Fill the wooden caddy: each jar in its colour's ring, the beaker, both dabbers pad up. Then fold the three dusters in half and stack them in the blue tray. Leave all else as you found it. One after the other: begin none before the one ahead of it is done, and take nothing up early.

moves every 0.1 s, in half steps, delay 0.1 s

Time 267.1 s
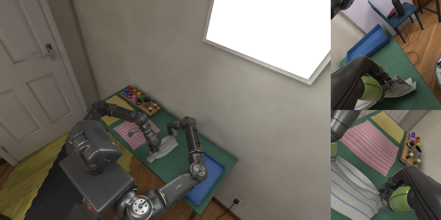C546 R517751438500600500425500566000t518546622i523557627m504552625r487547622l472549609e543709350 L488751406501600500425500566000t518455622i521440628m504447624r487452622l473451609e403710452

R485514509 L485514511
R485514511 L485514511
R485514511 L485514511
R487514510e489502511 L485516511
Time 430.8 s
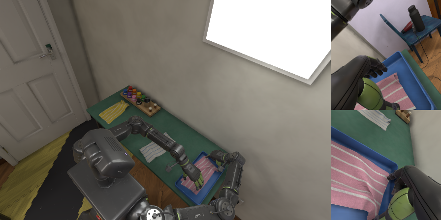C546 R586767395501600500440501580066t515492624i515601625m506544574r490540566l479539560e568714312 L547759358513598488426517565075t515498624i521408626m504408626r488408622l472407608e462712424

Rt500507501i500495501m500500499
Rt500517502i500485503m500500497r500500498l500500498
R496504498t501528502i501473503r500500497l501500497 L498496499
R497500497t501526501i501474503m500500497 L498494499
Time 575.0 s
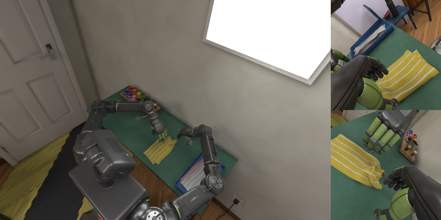C546 R540750424498600503424496565058t514510625i521583625m504583626r487583621l472585610e562707334 L496749432500600500436500577057t515489625i521417625m504417625r487417622l472414609e410701444

R522494479504500506500 L518498551501506498500
R522496479504500506500 L520500545500506500500
R519496482505500504500 L523500538502508501500
R517498485505500504500 L526502531502508501500
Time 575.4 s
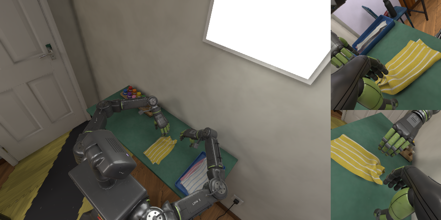C546 R545749420493600507424491565058t514510625i521583625m504583626r487583621l472585610e564708329 L502749444500600500441500581057t515489625i521417625m504417625r487417622l472414609e418702444

R512496488502500505500 L524502525502506501500
R509496489503500503500 L522502520503504499500
R506498492503500503500 L516500518503504499500
R505498493 L512500512500504500500e528496495
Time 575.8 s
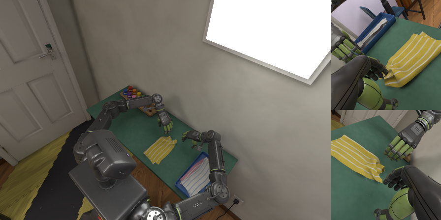C546 R546749418490599508425487565058t514510625i521583625m504583626r487583621l472585610e565710326 L506750448500600500444500583057t515489625i521417625m504417625r487417622l472414609e426702443

R504498495501500503500 L510498508e523490497
R502498496502500501500 Le512496498
hold
hold
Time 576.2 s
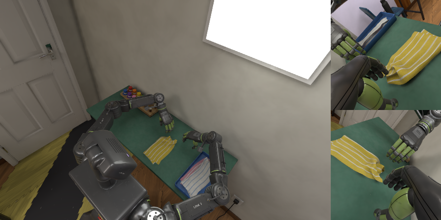C546 R547749418490599509425486565058t514510625i521583625m504583626r487583621l472585610e565711326 L507750449500600500445500583057t515489625i521417625m504417625r487417622l472414609e428701442

hold
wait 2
R498498499 L500500500
R496500498
hold
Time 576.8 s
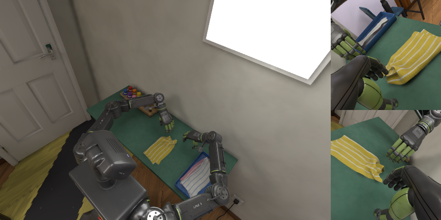C546 R547749418490599509425486565058t514510625i521583625m504583626r487583621l472585610e565711326 L507750450500600500444500583057t515489625i521417625m504417625r487417622l472414609e429701442

hold
hold
L503502493t500496499i500505500m500505500r500505500l500505500
L509506489500502500500
L513508486t500496500i500505501r500505500l500505500
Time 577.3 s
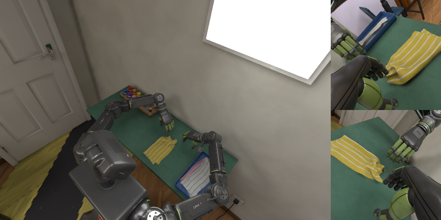C546 R547749418490599509425486565058t514510625i521583625m504583626r487583621l472585610e565711326 L508751449500600500445500583052t515487624i521420625m504420625r487419622l473417609e429702442

L515508485500502500500t500499500i500500501m501500500r500503500l500503500
L516510483501504498500t501490499i500505500m500502500
L517510481t500497500i500502499
L517510481502502501500t501489499i500508499m500504500
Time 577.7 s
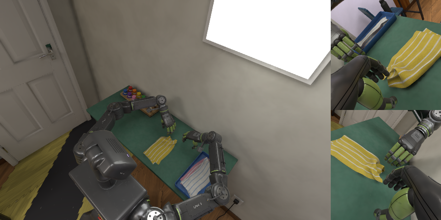C546 R547749418490599509425486565058t514510625i521583625m504583626r487583621l472585610e565711326 L511753446500600500447500585042t515481624i521424626m504423625r487423622l472421609e432703441

L518512484502502501500t499503501i500499500m500501500
L514516487500502500500
L509520489
L505522493t500502500
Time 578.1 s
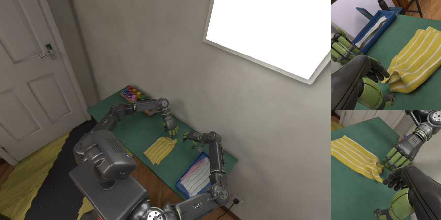C546 R547749418490599509425486565058t514510625i521583625m504583626r487583621l472585610e565711326 L515757443500600500448500585041t515481625i521425625m504424625r487423622l472421609e436705440

L502524496
L502522496
L500520496
L499518497
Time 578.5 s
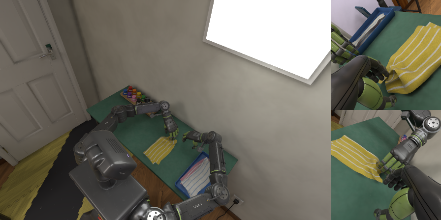C546 R547749418490599509425486565058t514510625i521583625m504583626r487583621l472585610e565711326 L516763442500600500448500585043t515482624i521424625m504424625r487423622l472421609e436708439

L498514499
L498510499
L499508497e505498498
hold
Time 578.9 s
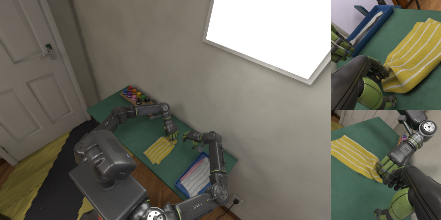C546 R547749418490599509425486565058t514510625i521583625m504583626r487583621l472585610e565711326 L516766442500600500448500585043t515482624i521424625m504424625r487423622l472421609e437709439

hold
R498498499
hold
L498498499t500495500i500505500m500504500r500506500l500505500
hold
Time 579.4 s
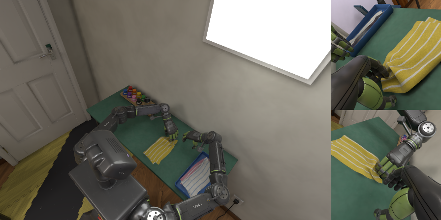C546 R547749418490599509425486565058t514510625i521583625m504583626r487583621l472585610e565710326 L516766442500600500448500585043t515482624i521424625m504424625r487423622l472422609e437709439

L499500497t500495500i500505500m500504500r500506500l500505500
L499500497t500495500i500505500m500504500r500506500l500505500
Lt500496500i500505500m500504500r500506500l500505500
L498500499t500496500i500505500m500504500r500506500l500505500
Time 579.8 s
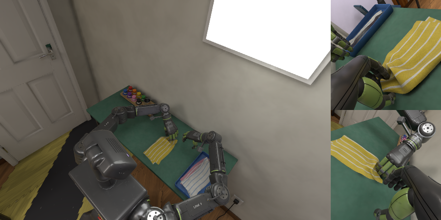C546 R547749418490599509425486565058t514510625i521583625m504583626r487583621l472585610e565710326 L516767442500600500448500585030t515476625i521431625m504430625r487432622l472429609e437709439

Lt500495500i500505500m500504500r500506500l500505500
Lt500495500i500505500m500504500r500506500l500505500
Lt500495500i500505500m500504500r500506500l500505500
Lt500495500i500506500m500504500r500506500l500505500
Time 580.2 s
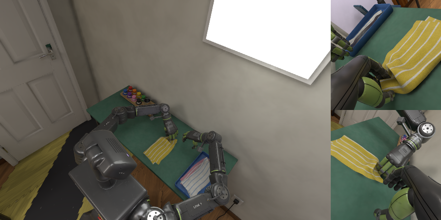C546 R547749418490599509425486565058t514510625i521583625m504583626r487583621l472585610e565710326 L516767442500600500448500585019t515470625i521437626m504435625r487440622l472435609e437709439

Lt500495500i500506500m500504500r500506500l500505500
Lt500495500i500506500m500505500r500506500l500505500
Lt500495499i500507499m500505500r500506499l501505500
Lt500495499i500507499m500505500r500506499l501505500
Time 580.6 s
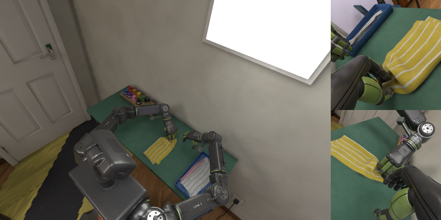C546 R547749418490599509425486565058t514510625i521583625m504583626r487583621l472585610e565710326 L516767442500600500448500585008t515464625i521443626m504440625r487447622l472441609e437709439

Lt500495500i500507499m500505500r500505500l500505500
Lm500505500l500505500
L498496499t500495500i500506499m500505500l500505500
L498494499t500492499i500507498m500506499l500504500
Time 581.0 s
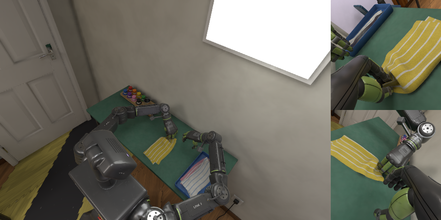C546 R547749418490599509425486565058t514510625i521583625m504583626r487583621l472585610e565710326 L516767442500600500448500585001t515463625i522447626m504446626r487453622l472448609e437709439

L498492499t500497499m500507499
L499490502i499503499m500507499
L499488502t500489497i498507498m500504498
L499484502t501480494i498510497m501504497
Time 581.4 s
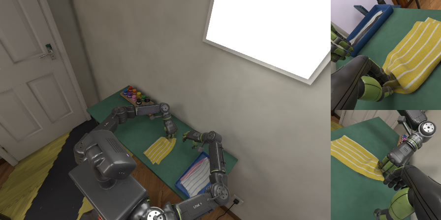C546 R547749418490599509425486565058t514510625i521583625m504583626r487583621l472585610e565710326 L516765443500600500448500585001t515464626i522448626m504450627r487453622l472451609e437708439

L498482504t502472490i498514494m501505496
L498482506500498500500
L497482507500496500500
L496484509500494500500
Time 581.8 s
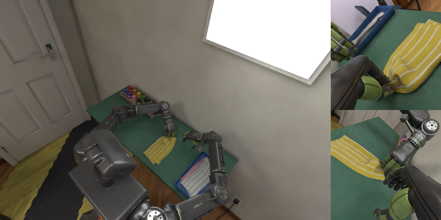C546 R547749418490599509425486565058t514510625i521583625m504583626r487583621l472585610e565710326 L516762444500600500447500585000t514462626i519448626m504447627r487453622l472451609e437707439

L494486508500492500500i501515494
L494486508501492498500
L494486508501494498500
L494488508500494500500
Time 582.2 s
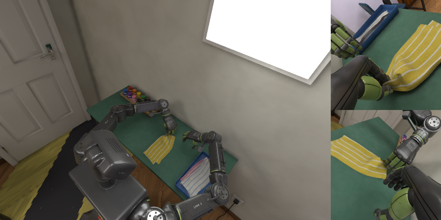C546 R547749418490599509425486565058t514510625i521583625m504583626r487583621l472585610e565710326 L515759447501600500442500581000t515462626i522448626m504446627r487453622l472451609e434706440

L497488507500494500500
L497486507500492500500
L495486507500492500500
L493486506500494500500
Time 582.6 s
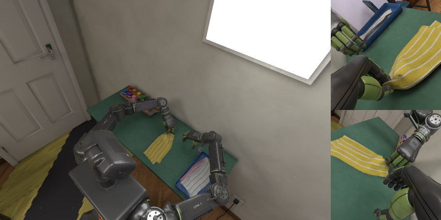C546 R547749418490599509425486565058t514510625i521583625m504583626r487583621l472585610e565710326 L514757449500600500438500578000t515462626i523448626m504446627r487453622l472451609e433705441

L493486506500494500500
L493484506500494500500
L492484503500494500500
L493486501500492500500
